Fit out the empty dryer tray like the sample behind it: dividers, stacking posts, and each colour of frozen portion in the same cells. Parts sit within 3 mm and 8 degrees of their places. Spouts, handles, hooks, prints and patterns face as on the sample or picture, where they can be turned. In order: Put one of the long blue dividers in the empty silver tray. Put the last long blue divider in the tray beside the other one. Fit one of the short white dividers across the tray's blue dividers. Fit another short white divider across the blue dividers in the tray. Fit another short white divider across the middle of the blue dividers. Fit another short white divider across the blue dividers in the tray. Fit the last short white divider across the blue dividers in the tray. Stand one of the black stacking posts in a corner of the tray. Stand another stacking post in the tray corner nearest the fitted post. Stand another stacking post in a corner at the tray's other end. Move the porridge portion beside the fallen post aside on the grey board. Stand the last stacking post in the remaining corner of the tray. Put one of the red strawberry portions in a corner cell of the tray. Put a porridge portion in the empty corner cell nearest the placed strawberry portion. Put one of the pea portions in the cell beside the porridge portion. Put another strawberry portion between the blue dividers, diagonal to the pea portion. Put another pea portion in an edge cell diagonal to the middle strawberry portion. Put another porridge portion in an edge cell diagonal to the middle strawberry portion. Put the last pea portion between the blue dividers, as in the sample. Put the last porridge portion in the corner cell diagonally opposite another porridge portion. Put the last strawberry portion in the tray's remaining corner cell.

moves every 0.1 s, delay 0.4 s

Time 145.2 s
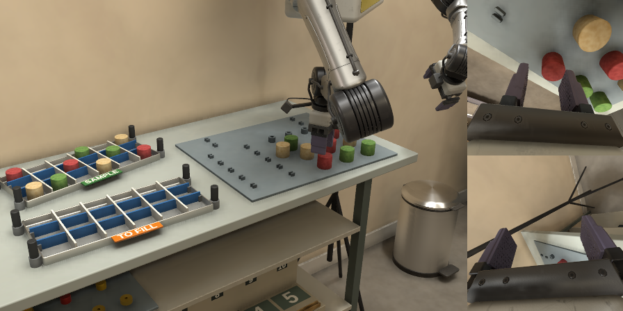C524 R645619630494569572523571434094e664557671 L557641578499600500545500589046e560585497

L499507501
L499513502
L499515502
L499514500
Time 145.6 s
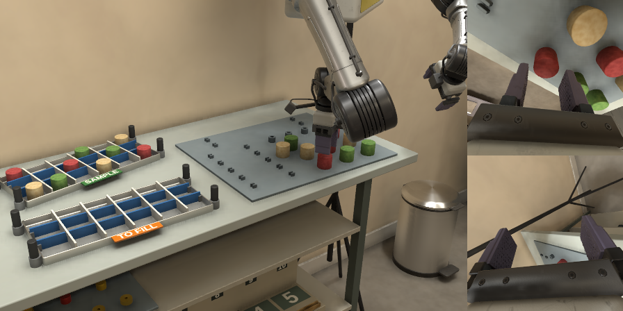C524 R644619630493569572523571433094e664557671 L559641579500600500545500589046e561585498

L500509499
hold
hold
hold
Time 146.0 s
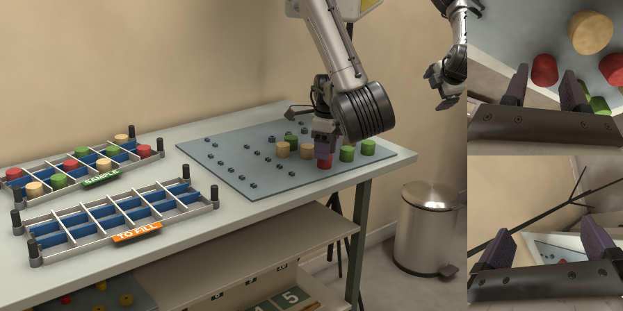C524 R644619630493569572523571433094e664557671 L558647580500600500545500589046e560587499

L500500500500500500488
hold
hold
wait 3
L499495499
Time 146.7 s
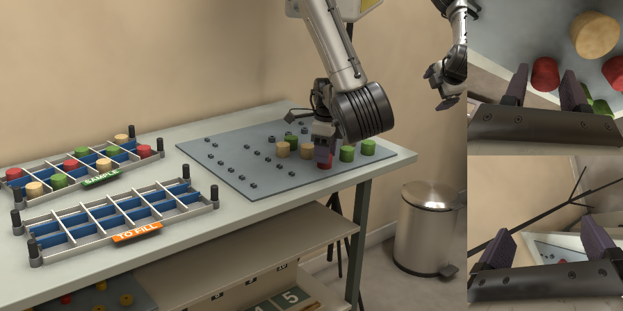C524 R644619630493569572523571433094e664557671 L558648580500600500545500589046e560587499

L496487498500500500496e496499496
L485482493
L468481486
L454484479
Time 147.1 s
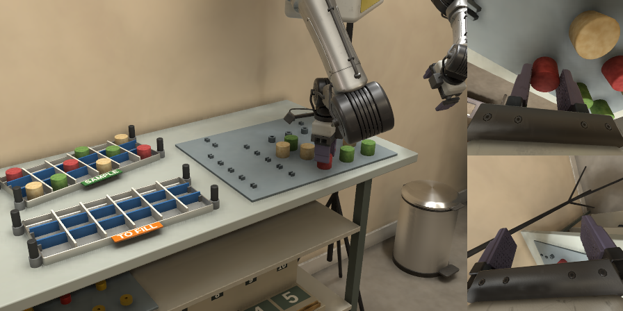C524 R644619630493569572523571433094e664557671 L558648580500600500545500589037e560587499

L446491475
L443496474
L443498474e453486477
L443500473e452482478
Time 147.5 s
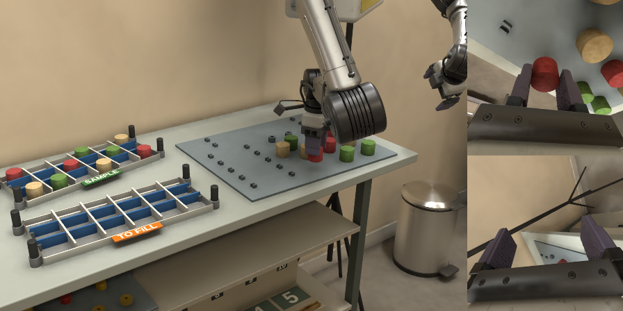C524 R644619630493569572523571433094e664557671 L549640575500600500545500589037e556585495

L442500473e454478479
L443500473e457475482
L443500474
L443500473
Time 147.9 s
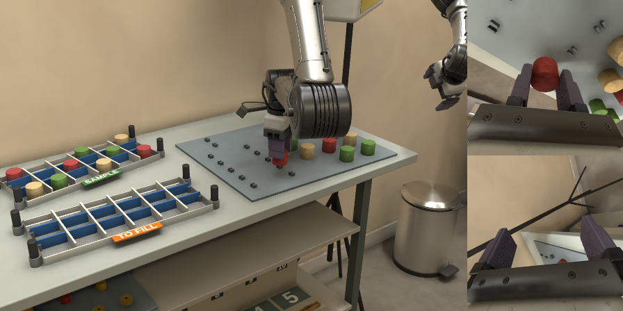C524 R644619630493569572523571433094e664557671 L521639563500600500545500589037e532578483

L443500473
L442500473
L443500474
L443500474
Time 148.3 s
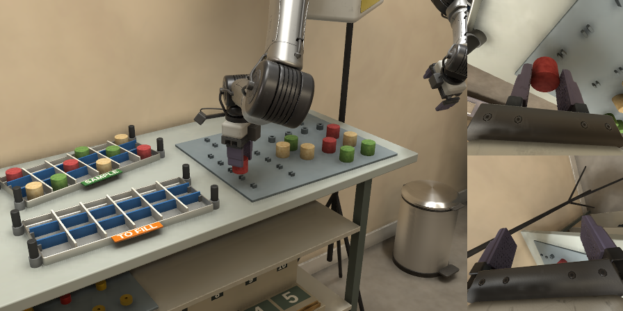C524 R644619630493569572523571433094e664557671 L499639553500600500545500589037e518570477

L443500473
L443500473
L443500474
L443500474
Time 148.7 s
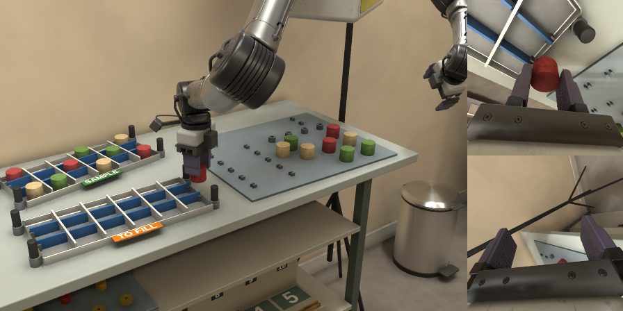C524 R644619630493569572523571433094e664557671 L470639540500600500545500589037e501556473

L443500474
L443500474
L443500473
L444500473
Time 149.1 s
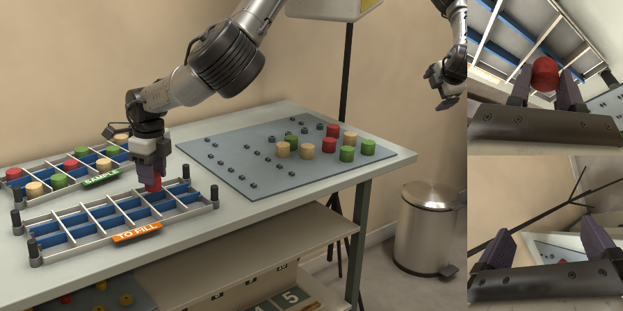C524 R644619630493569572523571433094e664557671 L448639530500600501545499589037e495554474

L444500474499500501500
L444502475
L448503476
L458505481
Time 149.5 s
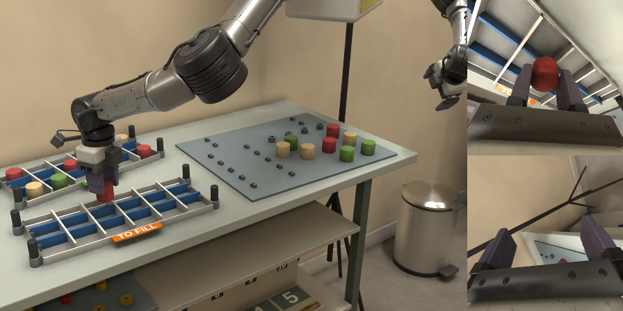C524 R644619630493569572523571433094e664557671 L420639517500600501545499589037e486560482

L471506487
L485506493
L494504497
hold
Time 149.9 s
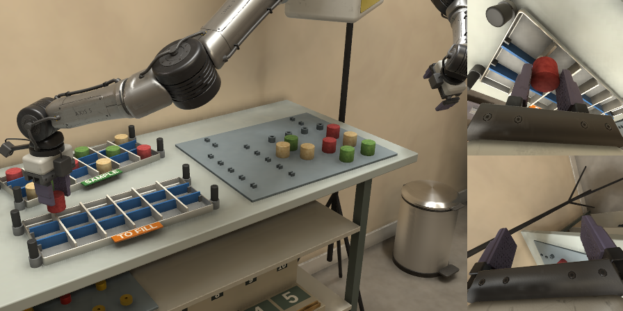C524 R644619630493569572523571433094e664557671 L399639508500600501545499589037e477565492

hold
hold
L501505500
L501510500
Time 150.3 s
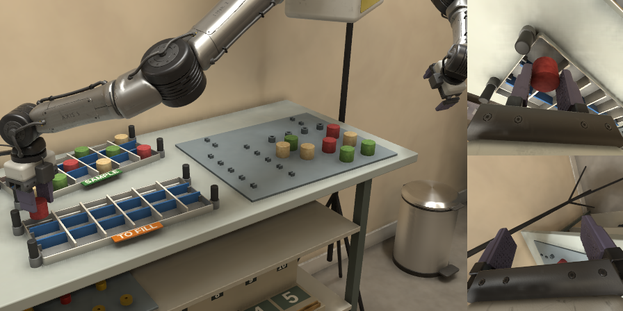C524 R644619630493569572523571433094e664557671 L393641505500600500545500589037e470567501

L501514500
L500515500
L500513500
L500509500
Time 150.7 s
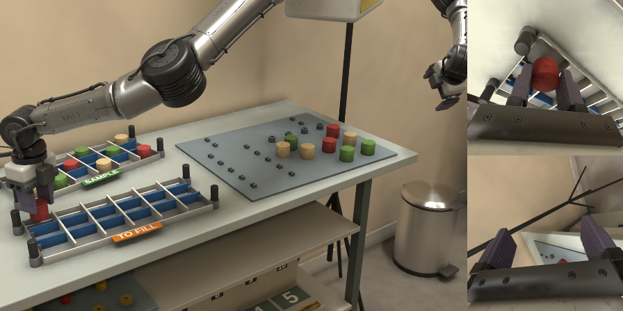C524 R644619630493569572523571433094e664557671 L394643505500600500545500589037e470567501

hold
L500501500
hold
hold
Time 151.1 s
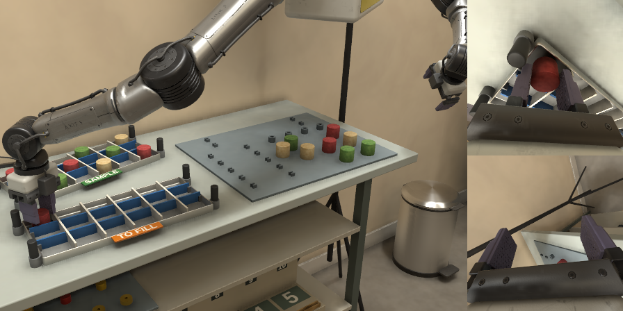C524 R644619630493569572523571433094e664557671 L394648505500600500545500589037e469570505

L500500500500500500510
L500500500500500500509
hold
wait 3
L500495500
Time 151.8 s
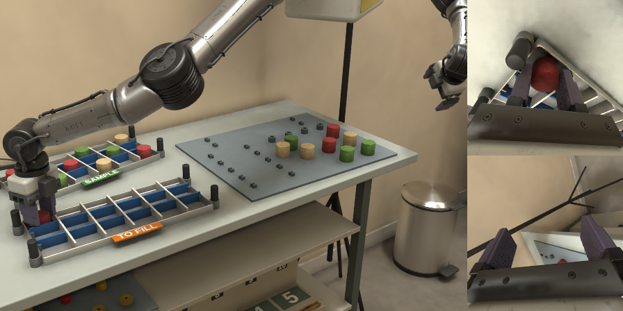C524 R644619630493569572523571433094e664557671 L394649505500600500545500589038e469570505

L500486500
L507479504500499500500
L519476513500498500500
L535481523500496499500
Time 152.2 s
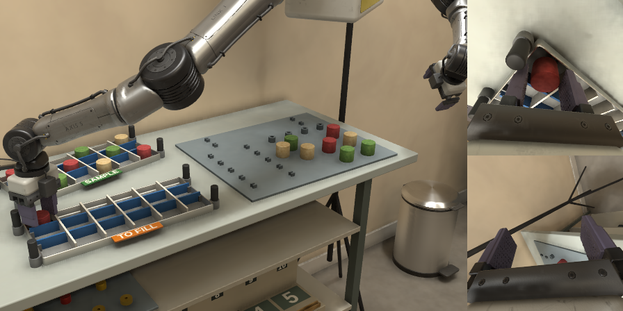C524 R644619630493569572523571433094e664557671 L394649505500600500545500589046e469570505

L546489531501493499500
L553497536501491499500
L555500537500490500500
L554500537500488500500
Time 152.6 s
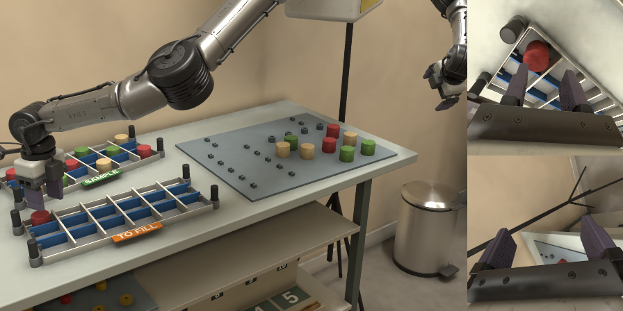C524 R644619630493569572523571433094e664557671 L399640509499600500543501590046e474567497

L554500537501487500500
L554501537501487499500
L554501537501486499500
L554500538501486500500
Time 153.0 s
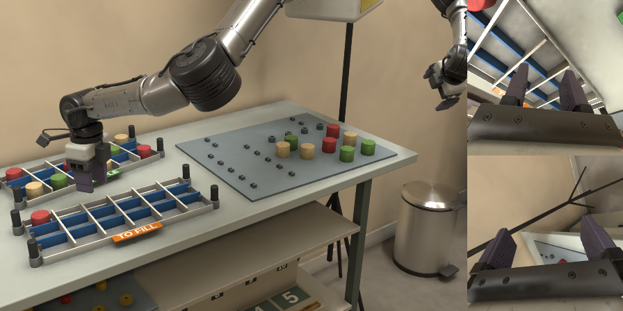C524 R644619630494569572523571434094e664557671 L422638524499600499530501595046e486563485

L554500537500486500500
L554501537500485499500
L554501537500485499500
L554500536500486500500
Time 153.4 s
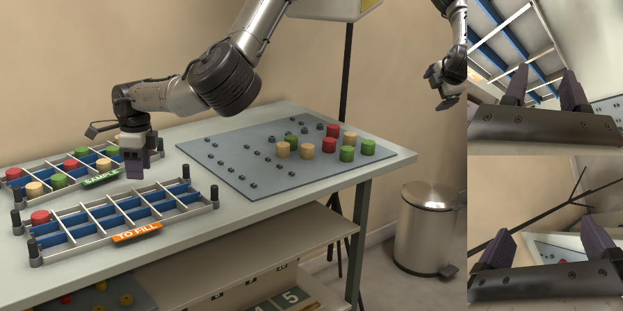C524 R644619630493569572523571434094e664557671 L445638540500600500510500599046e494564481

L553500536501486500500
L553501537501486499500
L553500537500486499500
L554500537500486500500
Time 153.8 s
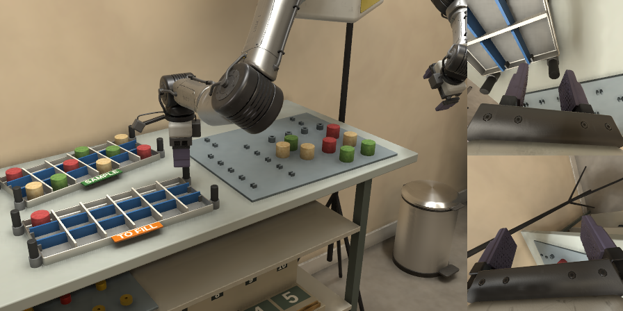C524 R644619630493569572523571434094e664557671 L469638556500600500488500599046e504574484

L554500536500487500500e538526530
L554501536500489500500e538522532
L552500537500490500500e541519534
L551502535500491500500e541514533
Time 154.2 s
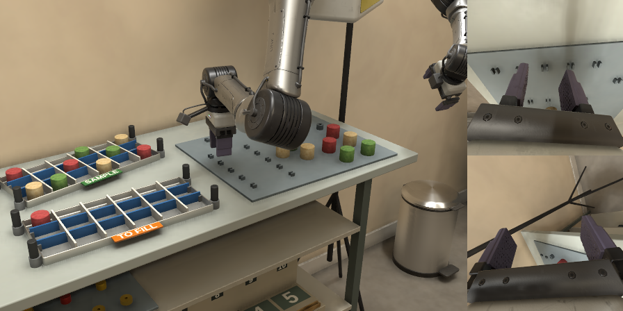C524 R644619630493569572523571434094e664557671 L496638573500600500465500594046e524591496

L550504533500492500500e538510531
L541506527500494499500
L526508519
L513507510500499500500
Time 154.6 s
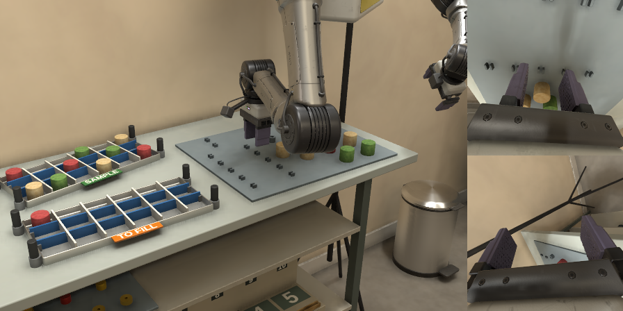C524 R644619630493569572523571434094e664557671 L516638587500600500452500587046e537598507

L505503503
hold
hold
hold
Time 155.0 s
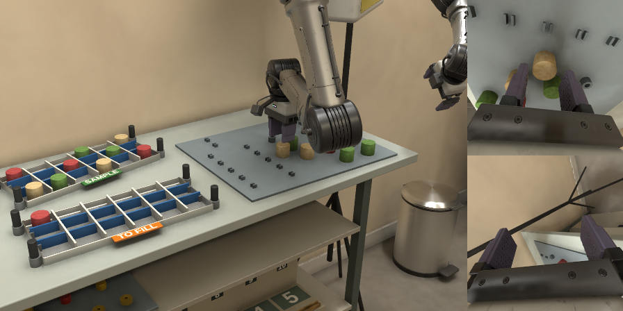C524 R644619630493569572523571434094e664557671 L532641597500600500445500584046e550601518

hold
L500507500
L499513500
L499515500
L500513500
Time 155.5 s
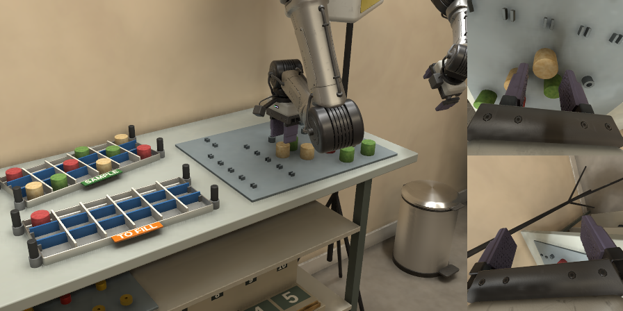C524 R644619630493569572523571433094e664557671 L532641598500600500445500584046e551601518

L500508500
hold
hold
hold
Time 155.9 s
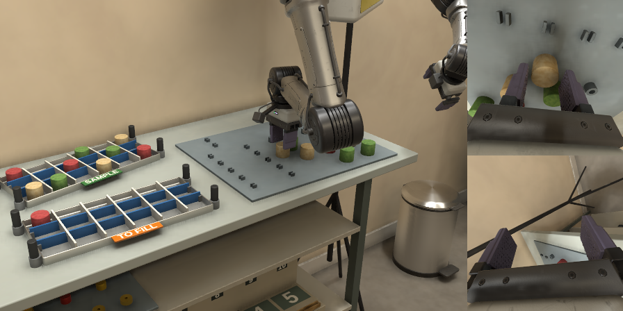C524 R644619630493569572523571433094e664557671 L532647598500600500445500584046e551601518

L500500500500500500488
hold
hold
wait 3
L499495499
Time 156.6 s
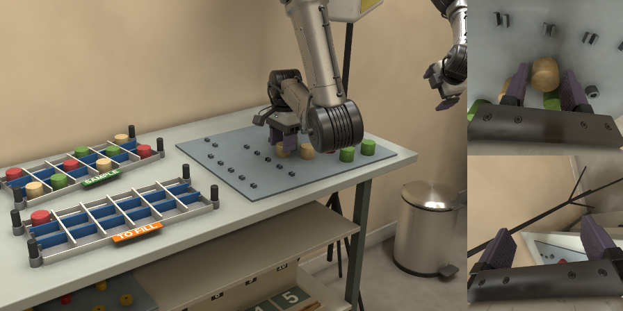C524 R644619630493569572523571433094e664557671 L532648598500600500445500584046e551601518

L497487497
L488482488500500500496e491497489
L475481475e482494477
L462485464e476489468
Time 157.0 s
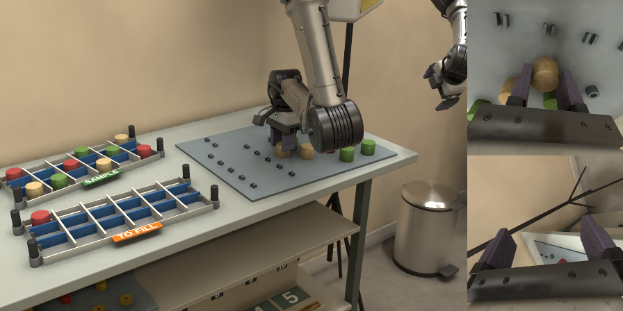C524 R644619630493569572523571433094e664557671 L532647598500600500445500584037e551601518

L456491459500500500500e472485463
L455496457e471481462
L454499456e471477462
L454500456e471473463
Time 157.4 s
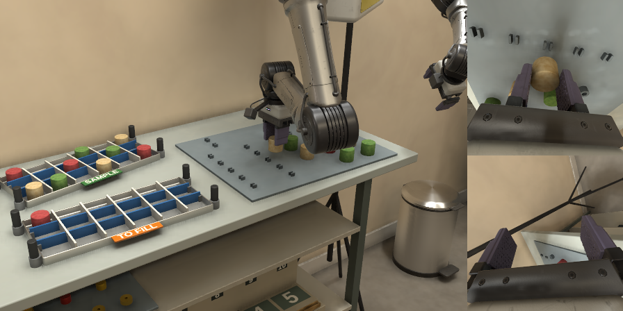C524 R644619630493569572523571433094e664557671 L524640590500600500445500584037e547599513

L454500456e471471465
L454500456
L454500456
L454500456
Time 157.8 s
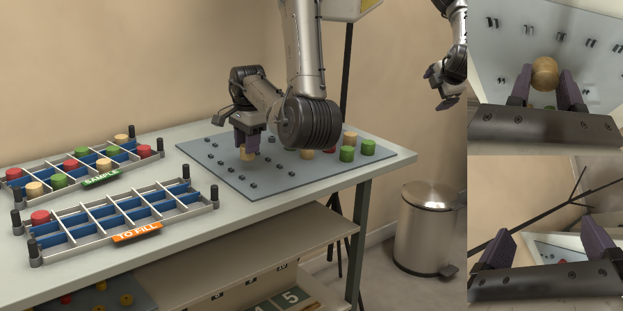C524 R644619630493569572523571433094e664557671 L502639569500600500445500584037e531588493

L454500456
L454500456
L453500456
L454500456
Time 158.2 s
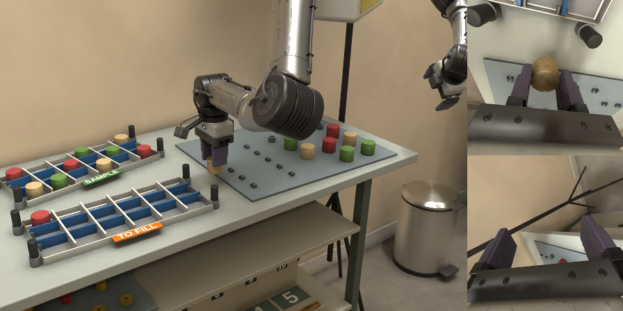C524 R644619630493569572523571433094e664557671 L481639550500600500445500584037e520574480

L454500456
L454500456
L454500456
L454500456
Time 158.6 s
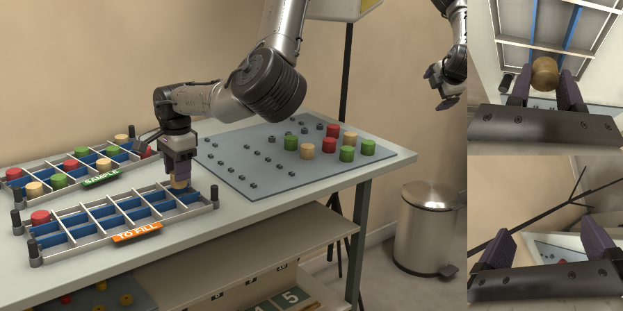C524 R644619630493569572523571433094e664557671 L463639533500600500445500584037e513565475

L454500456
L454500456
L454500457
L456501458
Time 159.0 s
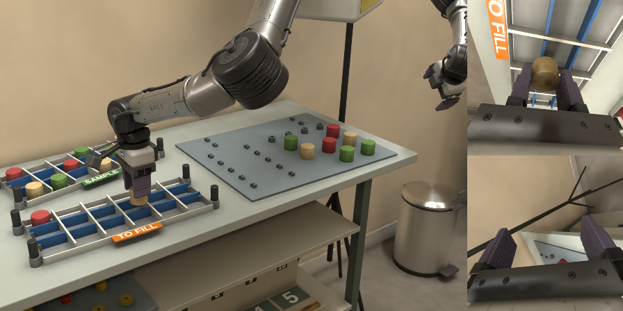C524 R644619630493569572523571433094e664557671 L440639512500600500445500584037e503558473

L458503460
L466505468
L477506479
L488506489
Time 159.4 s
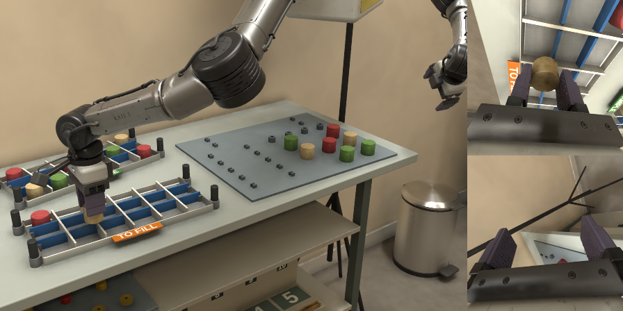C524 R644619630493569572523571433094e664557671 L422639495500600501445499584037e496559476

L495504496
hold
hold
hold
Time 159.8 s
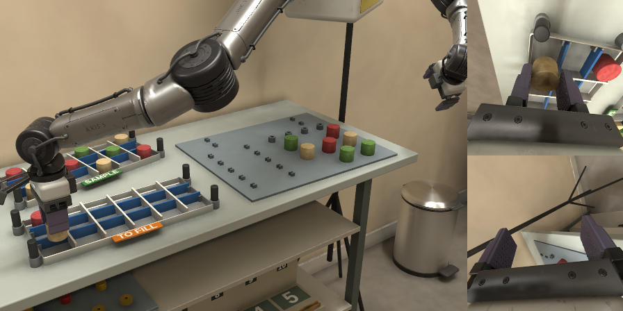C524 R644619630493569572523571433094e664557671 L409641483500600501445499583037e486564485

hold
L500505500
L500510500
L500514501
L500515500
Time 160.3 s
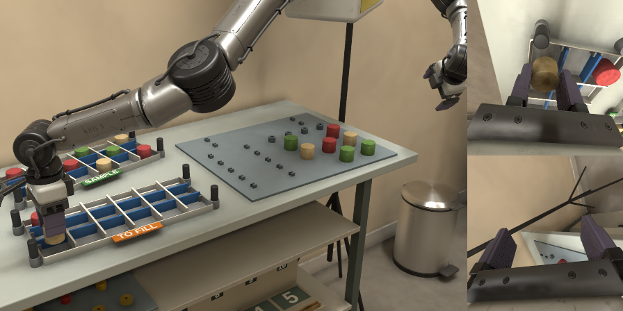C524 R644619630493569572523571433094e664557671 L408641482500600500445500584037e484565487

L500513500
L500508500
L500504500
hold
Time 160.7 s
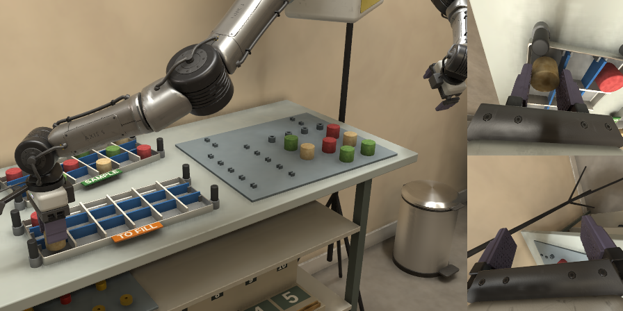C524 R644619630493569572523571433094e664557671 L408646482500600500445500584037e483567489

hold
L500500500
hold
hold
hold
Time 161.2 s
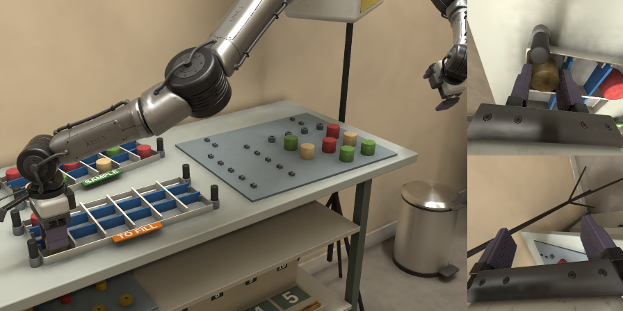C524 R644619630493569572523571433094e664557671 L408649482500600500445500584037e482569491

L500500500500500500510
L500500500500500500509
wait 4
L500497500
L500489500
L505482504500501500500
L519479517500503500500
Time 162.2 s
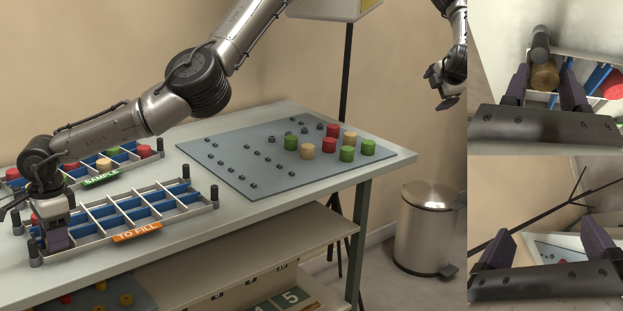C524 R644619630493569572523571433094e664557671 L408649482500600500445500584046e482569491

L533482532500505500500
L542489541500506500500
L545495545501508500500
L546499547501509499500
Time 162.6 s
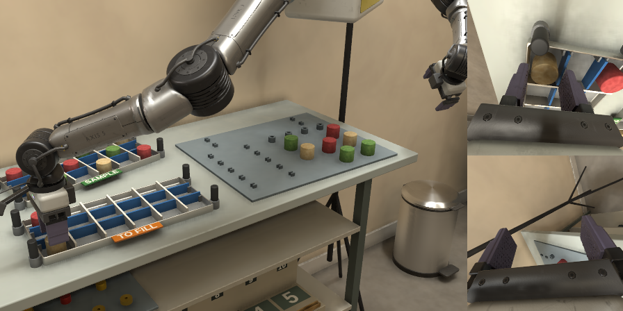C524 R644619630493569572523571433094e664557671 L409644483500600500446500584046e484567488

L547500547501510499500
L546500547501511500500
L546500546501512500500
L546501546500512499500
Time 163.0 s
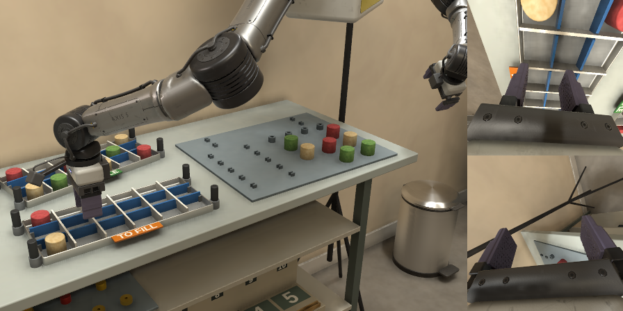C524 R644619630493569572523571434094e664557671 L426639499499600500454500589046e497559476

L546501546500512499500
L545500546501513500500
L545500545501513500500
L545500545500513500500
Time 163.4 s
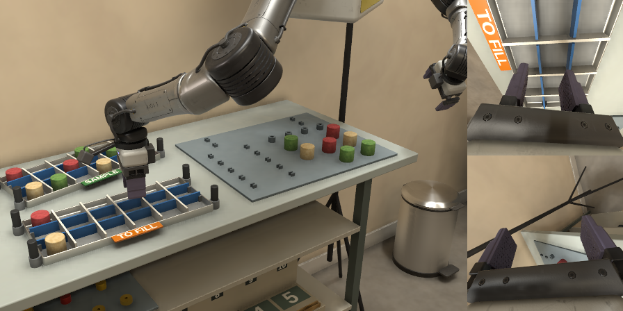C524 R644619630493569572523571433094e664557671 L446639519499600500469500595046e503556473

L546500546500513500500
L546500546500513500500
L546500546500513499500
L545500545500513499500
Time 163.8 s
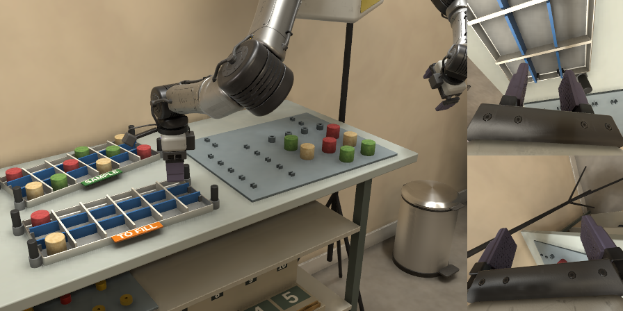C524 R644619630493569572523571433094e664557671 L466639539500600500488500599046e508563475

L545501545501513500500
L545501545501512500500
L546500546500512500500
L545500546500511500500
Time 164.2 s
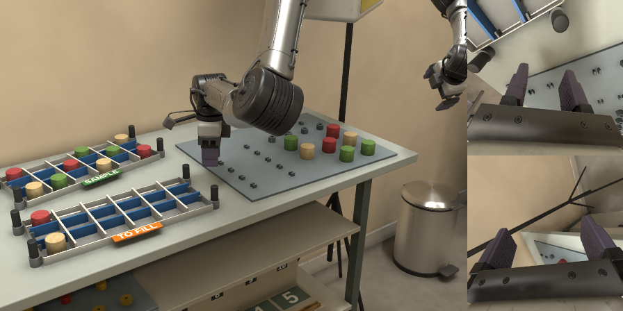C524 R644619630493569572523571433094e664557671 L487639558500600500507500600046e514577483

L545500546500510499500
L546500545500509499500e519525544
L545501544500509500500e518521544
L542502542500507500500e520517542
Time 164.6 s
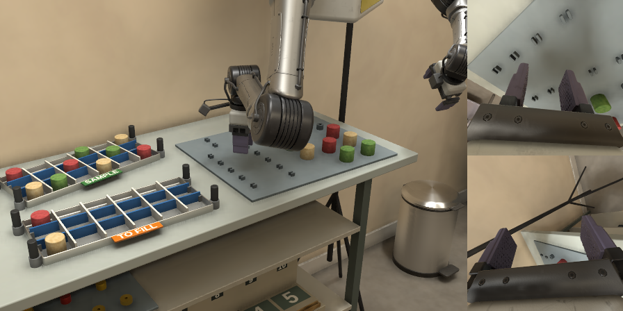C524 R644619630493569572523571433094e664557671 L507639578499600500526500597046e522592498

L536503536500505499500
L526505525500503499500
L515506514501502500500
L506504506
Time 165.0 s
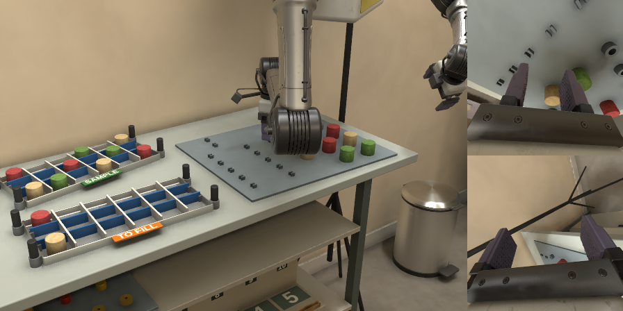C524 R644619630493569572523571434094e664557671 L527639598499600500540500592046e531603517

hold
hold
hold
L500506499
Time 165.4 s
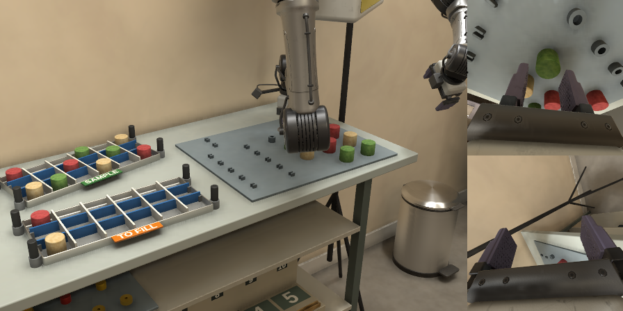C524 R644619630493569572523571433094e664557671 L539641610500600500545500589046e538607529

L500513500
L500515500
L500514500
L500508500
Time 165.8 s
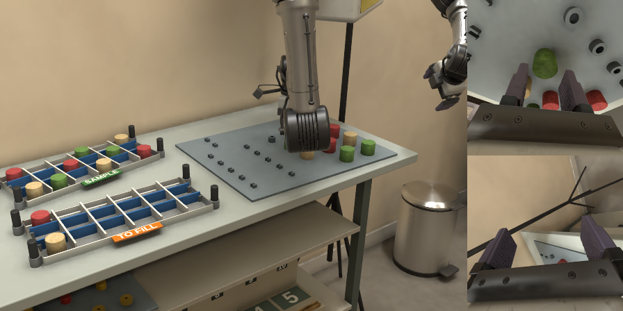C524 R644619630493569572523571433094e664557671 L539642610500600501545499589046e538607529

hold
L500500500
hold
L500500500500500500488
